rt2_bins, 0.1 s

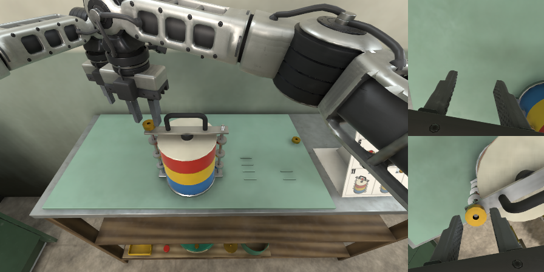R 435 130 251, 0 0 -100, -26 -97 0, 38. L 590 262 194, 0 0 -100, -17 -98 0, 50. Base. Head 0 46. Camera 121 0 518, 69 0 -72, 0 -100 0

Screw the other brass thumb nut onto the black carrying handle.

0 129 126 145 128 128 127 167 128 128 128 128 128 128 138 128 128 128 128 128
